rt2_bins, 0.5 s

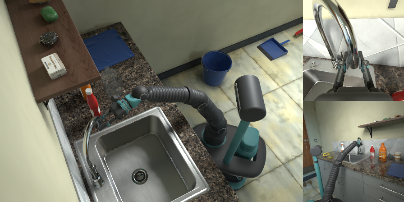R 586 510 1141, 56 81 -17, 82 -57 0, 22. Camera 130 1019 2213, 21 -54 -82, -95 -32 -3

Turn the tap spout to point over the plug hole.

0 114 126 129 128 128 128 210
